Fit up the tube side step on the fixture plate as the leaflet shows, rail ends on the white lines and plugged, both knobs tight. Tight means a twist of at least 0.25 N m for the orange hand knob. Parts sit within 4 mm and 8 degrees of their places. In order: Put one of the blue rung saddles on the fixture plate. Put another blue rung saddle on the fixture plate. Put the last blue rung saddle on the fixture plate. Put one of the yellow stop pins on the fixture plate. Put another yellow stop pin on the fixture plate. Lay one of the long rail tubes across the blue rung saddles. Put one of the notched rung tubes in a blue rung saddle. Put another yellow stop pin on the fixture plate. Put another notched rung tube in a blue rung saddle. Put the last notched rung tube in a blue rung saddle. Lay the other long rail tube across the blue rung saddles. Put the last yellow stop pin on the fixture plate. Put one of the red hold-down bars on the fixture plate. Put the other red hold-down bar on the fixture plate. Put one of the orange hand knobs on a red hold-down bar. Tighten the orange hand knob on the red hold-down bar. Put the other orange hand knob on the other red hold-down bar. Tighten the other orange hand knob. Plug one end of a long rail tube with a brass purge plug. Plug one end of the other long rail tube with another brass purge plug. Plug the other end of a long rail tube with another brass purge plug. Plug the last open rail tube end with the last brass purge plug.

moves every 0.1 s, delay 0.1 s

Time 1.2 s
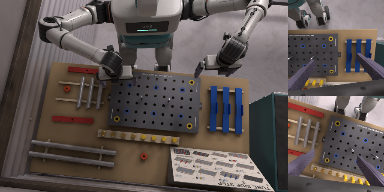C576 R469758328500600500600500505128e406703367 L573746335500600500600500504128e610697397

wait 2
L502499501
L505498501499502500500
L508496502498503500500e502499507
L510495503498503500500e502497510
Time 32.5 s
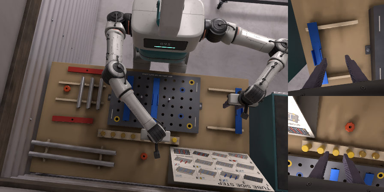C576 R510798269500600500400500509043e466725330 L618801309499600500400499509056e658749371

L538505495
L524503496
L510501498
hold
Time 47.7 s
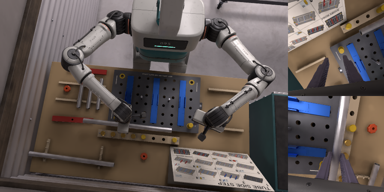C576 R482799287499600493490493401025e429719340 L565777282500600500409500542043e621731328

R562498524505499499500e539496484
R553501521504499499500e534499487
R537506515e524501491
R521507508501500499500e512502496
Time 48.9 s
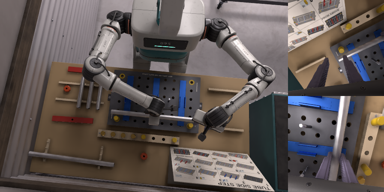C576 R510808298500600500490500400025e446722333 L565777282500600500409500541043e621731328

R499512497
R499505493
hold
hold
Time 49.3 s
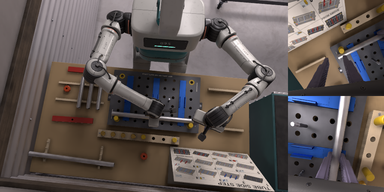C576 R510811297500600501491501400025e446725332 L565777283500600500409500541043e621731328

hold
R500500498499501500514
hold
hold
hold
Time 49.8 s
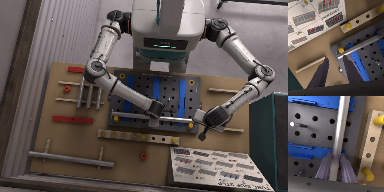C576 R510811296500600500491500400039e446725332 L565777283500600500409500541043e621731328

R499495500
R500485500
R495480504500501500500
R486482510500504500500
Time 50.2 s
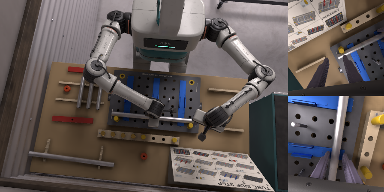C576 R510807296500600500490500400039e445722333 L565777282500600500409500541043e621731328

R474487519501512500500
R461492528502523500500e461484522
R452496535502530499500e453485530
R449499538502533499500
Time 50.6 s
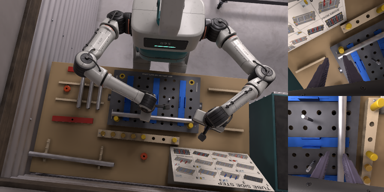C576 R496802306501600501466501406039e429716342 L565777282500600500409500541043e621731328

R448500538502534499503
R448500538503534499500
R447500538503534499500
R447500538502533499500
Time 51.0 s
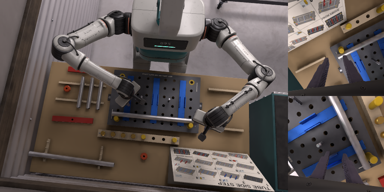C576 R474802322504600502425504434039e406717362 L565777282500600500409500541043e621731328

R448500537502533499500e454533560
R448500537502534499500e458548565
R447502537502533500500
R449504536501531500500
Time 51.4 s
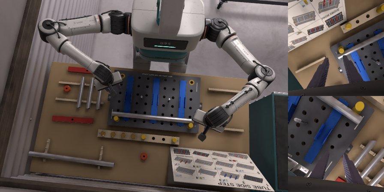C576 R452802338508600500403508479042e388736391 L565777282500600500409500541043e621731328

R458507530501525500500
R470510521502515500500
R481509512502506501500
R491505505501502501500
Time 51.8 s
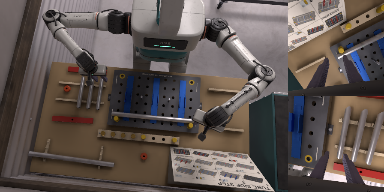C576 R437805349510599498401510508042e386752409 L565777283500600500409500541043e621731328

hold
hold
hold
hold
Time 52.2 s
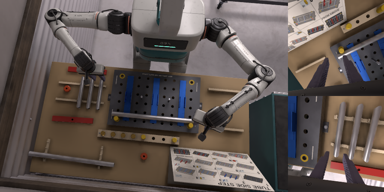C576 R435806350509600499401509510042e387754411 L565777282500600500409500541043e621731328

R500509499
R500519499
R501524500
R502524500
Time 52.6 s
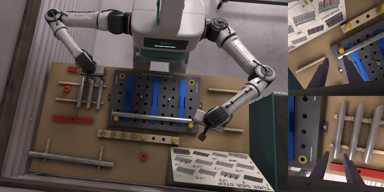C576 R435811350509600499401509510042e387755412 L565777282500600500409500541043e621731328

R502520500
R501514499500499500460
R500508499500499500460
R500503499499500500460
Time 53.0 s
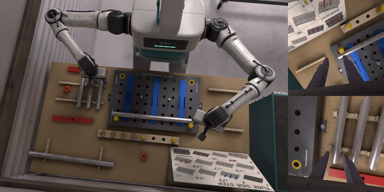C576 R435819349509600500401509509042e387754412 L565777282500600500409500541043e621731328

R500501500
R500500501500500501478
hold
hold
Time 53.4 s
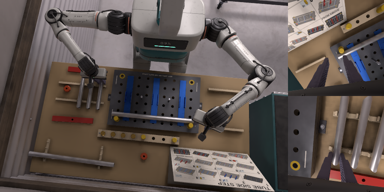C576 R436819349509600499401509509022e387754412 L565777283500600500409500541043e621731328

hold
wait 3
R500489500 L492505497498498501500
R501475500 L483512493495495502500
R508460498 L476518490492492503500
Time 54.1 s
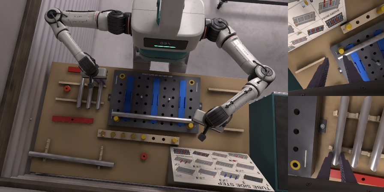C576 R436816350508600499401508509022e387754411 L562778282499600498408500539043e620732327

R518451497 L472520487490490504500
R535455496500500501500 L470521486489489504500
R550467495 L470522486488488503500
R560481494500500501500 L470522487488488503500
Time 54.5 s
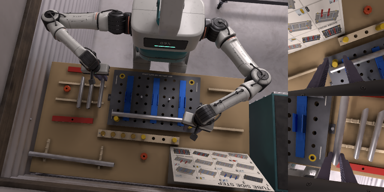C576 R447798348507600499401507510022e387739395 L550787276496598482403500525043e616736324

R565490494500500501500 L472520487488489503500
R567496495 L477517489491492502500
R567497494500500499500 L482513493494495501500
R567498493500500499500e556463443 L490507496
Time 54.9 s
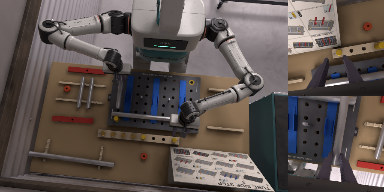C576 R474794346504600500401504509022e403718367 L539796271497595468401500511043e610739321

R568497493499500500500
R568497493
R567497493499500500500
R567497492
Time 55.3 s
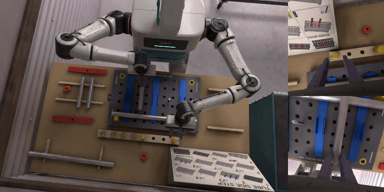C576 R503792344502600500400502509022e432706347 L537797270497594466400500509043e609739321

R568497492499500500500
R568498492e569496486
R566501492499500500500e567500492
R561510492499500500500 Le501496501
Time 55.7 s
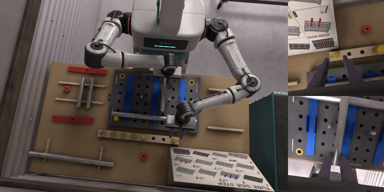C576 R531792341500600500400500509022e462705340 L537797270497594466400500510043e609740321

R554520493
R535525494
R517525495
R505516496
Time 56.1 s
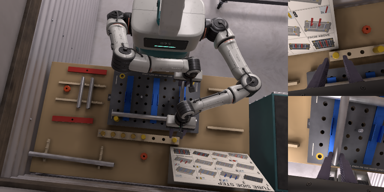C576 R550799340499600501400499509022e478710338 L537797270497594466400500510043e609738321

hold
hold
hold
hold
hold
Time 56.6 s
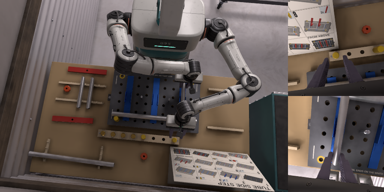C576 R551803339501600500400501509022e479711337 L537797270497594466400500510043e609738321

R501499499
hold
R500500499
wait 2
R500506500 L500509497
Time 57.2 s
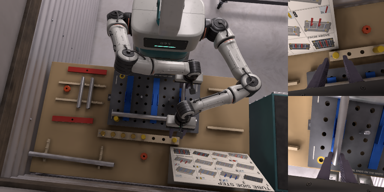C576 R551803339501600500400501509022e479712337 L537797270497594466400500510043e609738321

R500513500 L500518493
R500517500 L500523491
R500516500 L499523492
R500512498 L499519494
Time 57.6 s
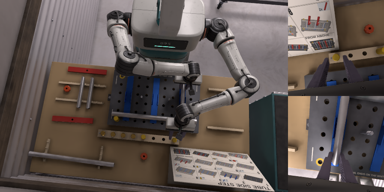C576 R551809339500600500400500509022e481714336 L537804267497594466400500510043e608743320

R499507494 L500513495500500500460
R499502491 L500507497500500500460
R498500491 L500504499499500500460
R499499495
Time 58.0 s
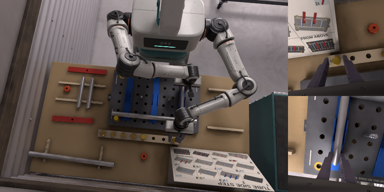C576 R551812337501600500400501509022e481716335 L537809266497594466400500510043e608745320

R499500498499501501500 L500500500500500500464
hold
hold
hold
